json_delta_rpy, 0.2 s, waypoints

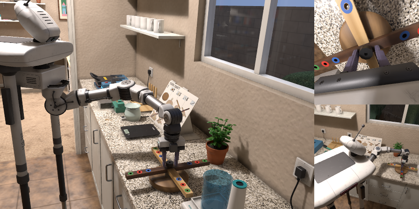R 854 -102 975, 0 0 -100, 90 44 0, 43. Base. Camera 1038 -1189 1626, -22 92 -33, 97 24 4

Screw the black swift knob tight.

{"arm": {"position": {"x": -0.1, "y": 0.1, "z": -0.6}, "rotation": {"roll": 0.0, "pitch": 0.0, "yaw": 0.8}, "grip": 0.03}, "base": {"forward": -0.1, "left": -0.1, "turn_left": 0.0}}
